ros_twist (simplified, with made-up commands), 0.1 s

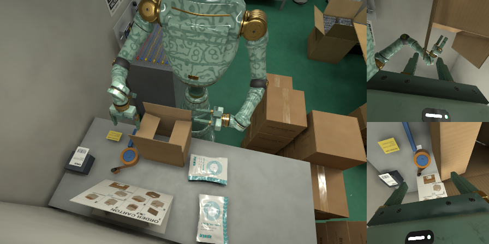R 503 -256 323, 28 1 -96, -4 100 0, 110. L 376 77 352, 4 -100 -6, 100 4 1, 46. Base. Camera 853 147 1148, -46 -14 -87, -26 97 -2

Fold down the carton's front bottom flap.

right_twist: {linear: {x: 0.009, y: 0.236, z: 0.014}, angular: {x: 0.01, y: 0.35, z: -0.04}}
right_gripper: {position: 0.110}
left_twist: {linear: {x: 0.000, y: 0.000, z: 0.000}, angular: {x: 0.00, y: 0.00, z: 0.00}}
left_gripper: {position: 0.046}
cmd_vel: {linear: {x: 0.000, y: 0.000}, angular: {z: 0.00}}
